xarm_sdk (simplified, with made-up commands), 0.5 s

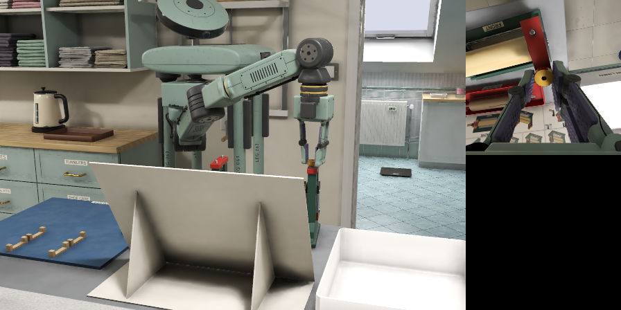R 605 497 1078, 0 0 -100, 15 99 0, 25. Base. Camera 1814 730 1358, -92 -33 -22, -34 94 -1
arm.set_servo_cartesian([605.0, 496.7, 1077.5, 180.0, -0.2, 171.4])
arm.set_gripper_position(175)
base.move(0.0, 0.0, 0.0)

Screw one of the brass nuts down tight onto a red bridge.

arm.set_servo_cartesian([606.3, 496.9, 1076.5, 179.9, 0.1, 108.2])
arm.set_gripper_position(156)
base.move(0.0, -0.2, 0.0)
